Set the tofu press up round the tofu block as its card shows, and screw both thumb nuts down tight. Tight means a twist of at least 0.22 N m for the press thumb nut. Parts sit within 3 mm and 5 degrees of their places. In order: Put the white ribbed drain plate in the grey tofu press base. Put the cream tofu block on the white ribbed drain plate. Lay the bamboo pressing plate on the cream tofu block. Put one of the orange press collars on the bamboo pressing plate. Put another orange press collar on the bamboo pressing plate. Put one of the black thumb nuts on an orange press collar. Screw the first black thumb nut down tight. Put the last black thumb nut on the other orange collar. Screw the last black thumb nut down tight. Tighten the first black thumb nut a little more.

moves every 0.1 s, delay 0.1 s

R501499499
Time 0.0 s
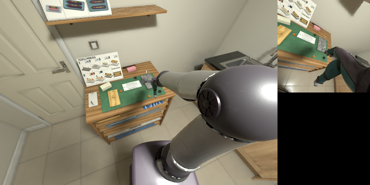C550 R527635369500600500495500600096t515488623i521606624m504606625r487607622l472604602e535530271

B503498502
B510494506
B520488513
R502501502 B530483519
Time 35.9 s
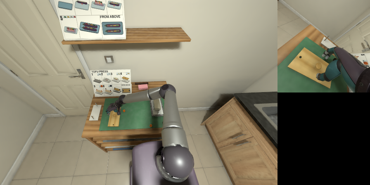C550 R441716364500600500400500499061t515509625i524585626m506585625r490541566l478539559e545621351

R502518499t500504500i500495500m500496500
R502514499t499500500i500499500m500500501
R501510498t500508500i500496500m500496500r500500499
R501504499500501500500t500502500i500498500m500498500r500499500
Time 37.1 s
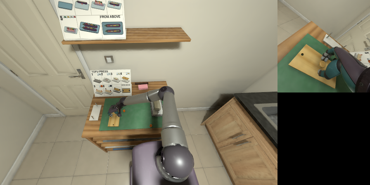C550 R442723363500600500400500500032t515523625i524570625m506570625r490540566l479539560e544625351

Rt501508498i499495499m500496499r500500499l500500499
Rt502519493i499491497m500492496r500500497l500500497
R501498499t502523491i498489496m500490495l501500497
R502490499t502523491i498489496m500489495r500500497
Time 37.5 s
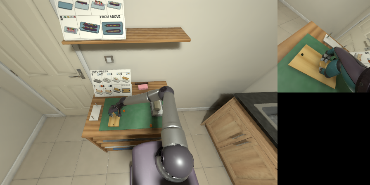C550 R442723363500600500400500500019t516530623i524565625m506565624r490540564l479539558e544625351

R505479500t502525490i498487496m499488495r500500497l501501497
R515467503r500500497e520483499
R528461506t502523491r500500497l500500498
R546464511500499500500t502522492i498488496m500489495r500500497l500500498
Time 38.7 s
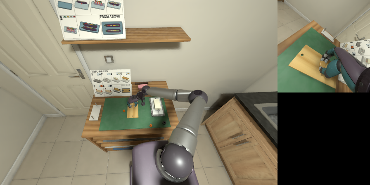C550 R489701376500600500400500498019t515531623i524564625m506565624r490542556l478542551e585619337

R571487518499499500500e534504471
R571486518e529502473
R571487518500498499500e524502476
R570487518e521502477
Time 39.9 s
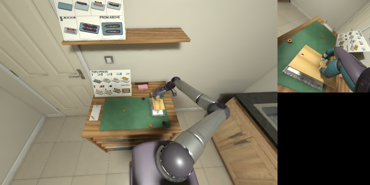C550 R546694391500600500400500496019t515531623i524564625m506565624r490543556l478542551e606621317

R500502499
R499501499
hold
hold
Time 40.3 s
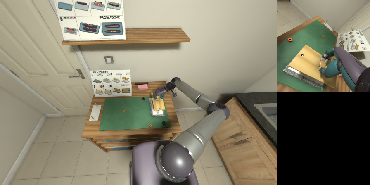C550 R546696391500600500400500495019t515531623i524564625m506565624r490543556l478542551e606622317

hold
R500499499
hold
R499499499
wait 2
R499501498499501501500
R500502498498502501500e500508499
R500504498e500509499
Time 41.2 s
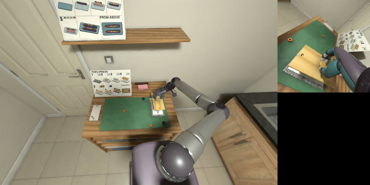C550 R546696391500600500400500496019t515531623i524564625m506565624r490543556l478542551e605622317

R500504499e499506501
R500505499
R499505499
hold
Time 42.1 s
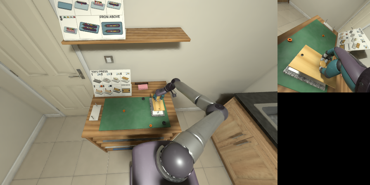C550 R546698391499600498400499497019t515531623i524564625m506565624r490543556l478542551e605624317

R499516498
R499516498
R499512498
R500508499
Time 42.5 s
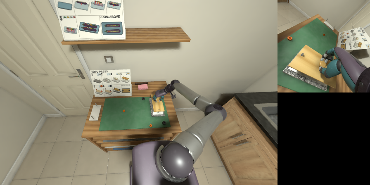C550 R546703391499600498400499497019t515531623i524564625m506565624r490543556l478542551e605627318

hold
R500501499
hold
hold
Rt501509497i499494498m500495498
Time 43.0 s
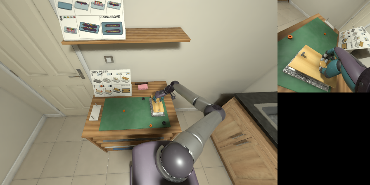C550 R546705391499600498400499497019t515530623i524564625m506565624r490543556l478542551e604628318

Rt501500500i500499500m500499500
Rt500498500i500502500m500502500
Rt500497500i500505500m500504500
Rt500492500i500508500m500508500r500499502l500499501
Rt500492501m500508501r501496503l501497503
Rm500503501r500499505l501498505
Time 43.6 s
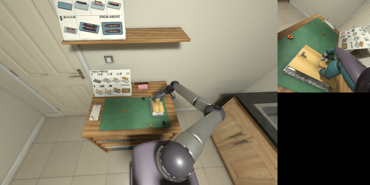C550 R546705391499600498400499497032t515524624i524571625m506572624r490542557l478541552e604628318

Rr500499503
R499495498r500501505l500500502
R498486496m501500500l500500502
R494480486500502500500
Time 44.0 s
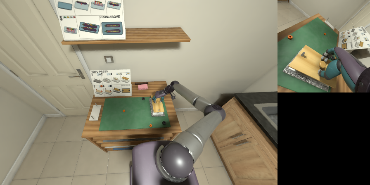C550 R546705391499600498400499497038t515520624i524573625m506573625r490541563l478539556e604628318

R489479470500505500500r500500502l500500502e518487477
R483486453500509500500e524485466
R478495440501514500500r500499501l501500502e527481458
R475503434501519500500r500499501e524477458
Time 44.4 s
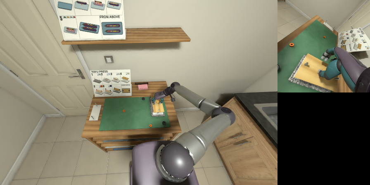C550 R542699380500600499400500504038t515520624i524573625m507573625r490541565l478539558e610623311

R473507430500522500500e519469462
R474508433500522500500e512462471
R476512439501521500500
R479516446501519500500e488447508
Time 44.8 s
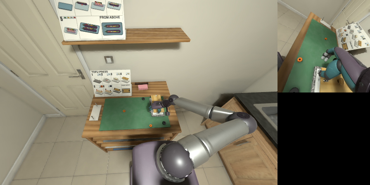C550 R534702358501600499404501530038t515520624i524573625m507573625r490540566l479539559e617612298

R483517459500515501500e482454521
R488520470500511502500e490485515
R491522479499508502500e507523497
R494524485500507501500e516552482
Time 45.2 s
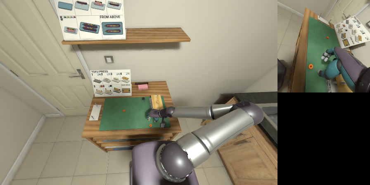C550 R529708344500600500411500546038t515520624i524573625m507573625r490540566l479539559e613597302

R496525491500506500500
R498523496501505499500
R499520498
R500514499
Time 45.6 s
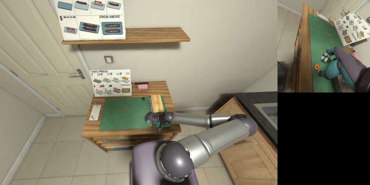C550 R527716341500600500414500552038t515520624i524573625m507573625r490540566l479539559e618615296

R500510499
hold
hold
hold
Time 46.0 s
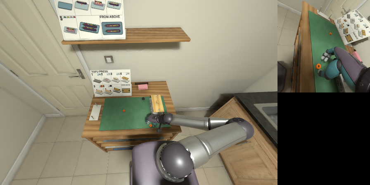C550 R527720341500600500415500552038t515520624i524573625m507573625r490540566l479539559e618621295

R500500499
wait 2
R500506499
R500513499
R500518499
R500518499
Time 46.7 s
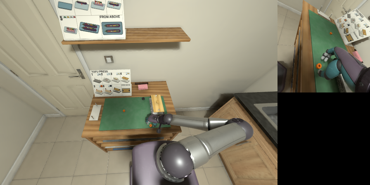C550 R527722341500600500415500552038t515520624i524573625m507573625r490540566l479539559e618623295

R500515499
R500511499
hold
hold
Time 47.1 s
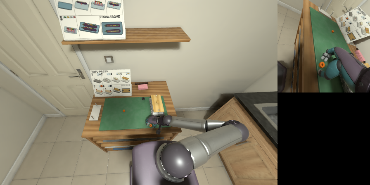C550 R527728341500600500415500552038t515520624i524573625m507573625r490540566l479539559e618628294

hold
Rt500506500i500495500m500494500
Rt500512500i500489500m500488500
Rt500512500i500489500m500488500
Rt500504499i499500500m500499499
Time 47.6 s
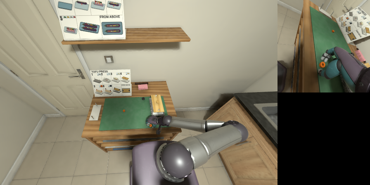C550 R527728341500600500415500552029t515524625i524568625m507567625r490540566l479539559e618628294

Rt501510497i499497499m499497498r500500498l500500499
Rt501515496i499495499m499494498r500500497l500500497
R500499499t501514496i499493498
R501491500m500493498r500500497l501500497
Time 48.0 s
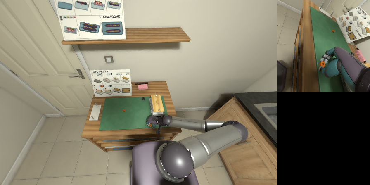C550 R527728341500600500415500552015t516533623i523563625m506563625r490540564l479539558e618628294

R503482503t500511497m500492497r500500497
R507471511r500500497l501501498
R512465519r500500497l500500498
R515466523e479423534
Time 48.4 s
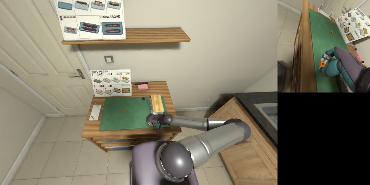C550 R528723342500600500415500552014t516533624i523562624m506562625r490540561l479539555e618622296

R516471524i500495499m500493497r500501497l500500498e472423535
R516476525e489461509
R516477526e508498483
R520474530r499501499l500501499e521524466
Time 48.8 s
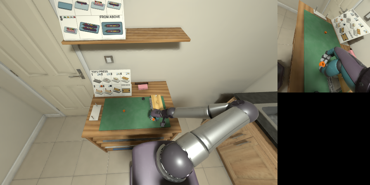C550 R534713351501600500415501552014t516533624i524562625m506562625r491541557l479540552e611598305

R524470534
R525471535
R521477531r500501499l500501499
R516484523
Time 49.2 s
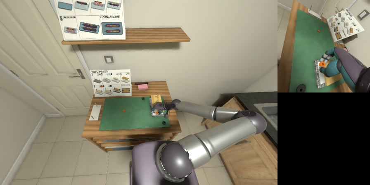C550 R542703362500600500415500552014t516533624i524562625m506562625r490541557l479541552e617605295

R511490517
R507496511
R504500506
R501502502
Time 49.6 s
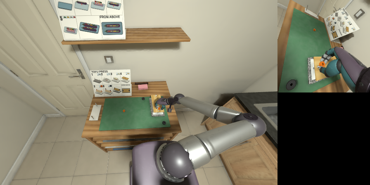C550 R547699369500600500415500552014t516533624i524562625m506562625r490542556l478541551e618608294

R500502500
hold
R500501499
hold
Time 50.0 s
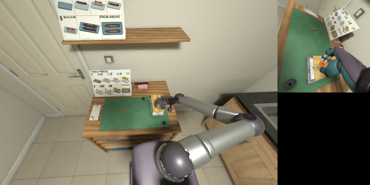C550 R547700370500600500415500552014t516533624i524562625m506562625r490542556l478541551e618608294

hold
hold
R500502499
R500504498
R500506498
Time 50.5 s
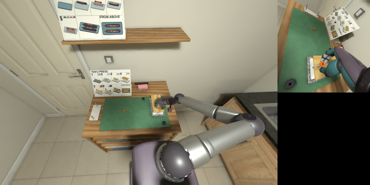C550 R547700370500600500415500552014t516533624i524562625m506562625r490542556l478541551e618609294

R499506498
R499506499
R499506499
hold
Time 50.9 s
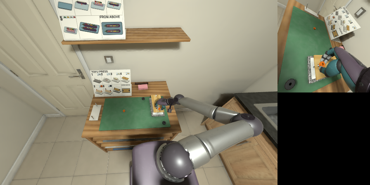C550 R547703370500600500415500552014t516533624i524562625m506562625r490542556l478541551e618610295

hold
hold
hold
Rt499511497r500501500
R499500499
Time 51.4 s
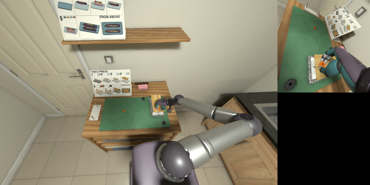C550 R547704370500600500415500552014t516533624i524562625m506562625r490542556l478541551e618611295

R499504499
R499508498e501511499
R500510498e501512499
R500509499e500508501
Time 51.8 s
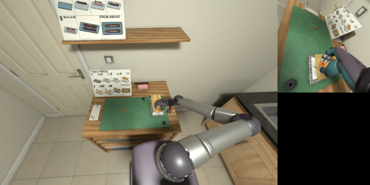C550 R547706370500600500415500552014t515532624i524562625m506562625r490543556l478541551e618612295

R500507499
R499505499
R500503499
hold
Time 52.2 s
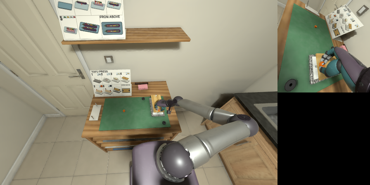C550 R547708370500600500415500552014t515532624i524562625m506562625r490543556l478541551e618614296

hold
hold
Rt500506498i499498499m500496498
Rt500499500i500499500m500499500
Rt500498500i500502500m500502500
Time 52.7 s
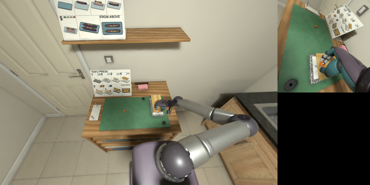C550 R547708370500600500415500552015t515532624i524562625m506562625r490543556l478541551e618614296

Rt500496500i500504500m500504500
Rt500491500i500509500m500509500r500499502l500499501
Rt500489500i500509500m500510500r500497503l501498505
Rt500490500i500505500r500498506l501498505
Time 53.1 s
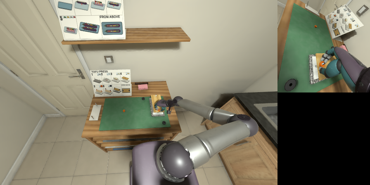C550 R547708370500600500415500552023t515528624i524567625m506567625r490543556l478541551e618614296

Rt499493501i500501501m500505501r500499504l501498504
R499494499t500499501l500500504
R499486499t500502500i500501501r500500502
R493476500t500504500m500499500r500500502l500500502
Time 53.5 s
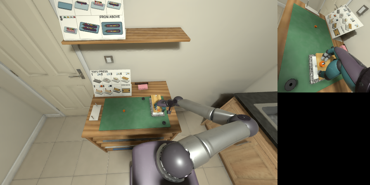C550 R547708370500600500415500552040t515518625i524571625m506574625r490540562l479539557e618614296

R482469501m500498500r500500502l500500501
R464475503m500497500r500500502e488475522
R446492505r500500502e476477543
R433508506
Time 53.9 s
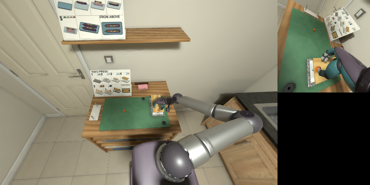C550 R542699371500600500415500552035t515522625i524572626m506573625r490540564l478539559e616606298

R428515507
R433515506
R445512504
R456509502e446475541
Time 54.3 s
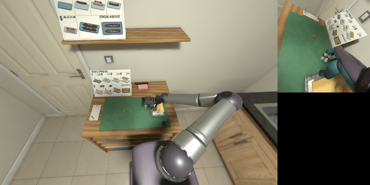C550 R519703373500600499415501552035t515522625i524572626m506572625r490540566l478539559e600597320

R462508503e444477535
R460509502e460499528
R454511504e478525523
R449512505500500501500e491544519
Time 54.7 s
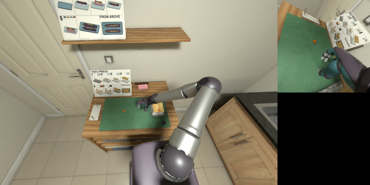C550 R504707375500600500415500552035t515522625i524572626m506572625r490540566l478539559e581590334

R442513506e482550522
R436514507
R435515506
R441514506
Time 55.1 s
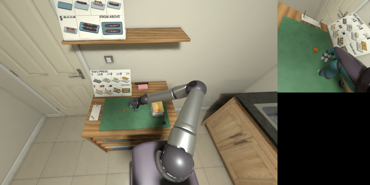C550 R484712377500600499414500552035t515522625i524572626m506572625r490540566l478539559e575605342

R453512504
R465510502
R477510501
R486510501
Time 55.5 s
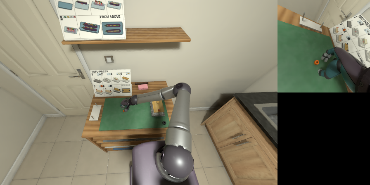C550 R466716378500600499414500552035t515522625i524572626m506572625r490540566l478539559e562615347

R493508500
R497506499
hold
hold
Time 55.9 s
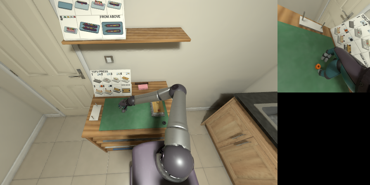C550 R462720379500600500414500552035t515522625i524572626m506572625r490540566l478539559e559618348

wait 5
R501499499
hold
hold
R502505499
R502512499
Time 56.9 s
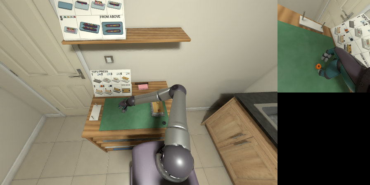C550 R462720379500600500414500552035t515522625i524572626m506572625r490540566l478539559e559619348

R502517499
R502518499
R502515499
R501510499
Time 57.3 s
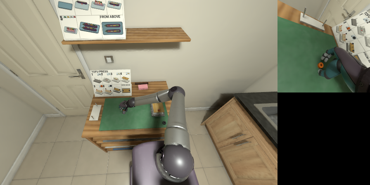C550 R463726379500600500414500552035t515522625i524572626m506572625r490540566l478539559e559623348

R500505499
hold
hold
hold
Rt500512500i500488500m500489500
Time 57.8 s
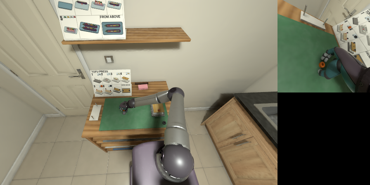C550 R463728379500600500414500552035t515522625i524572626m506572625r490540566l478539559e558625348

Rt500506499i500496499m500497499
Rt501512497i499493498m500494498r500500498l501500498
R501500499t501516495i499492497m500493497r500500497
Rl501501497
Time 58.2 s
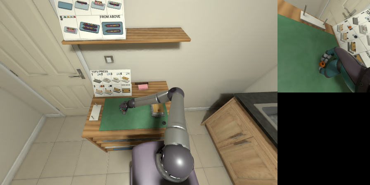C550 R463728379500600500414500552018t516532623i523565625m506565624r490540564l479539558e558625348

Rt501510498i499493499r500500497
R503494500t501510497r500500497l500500498
R506485501r500500497l500500498
R516476505r500500497l500500498
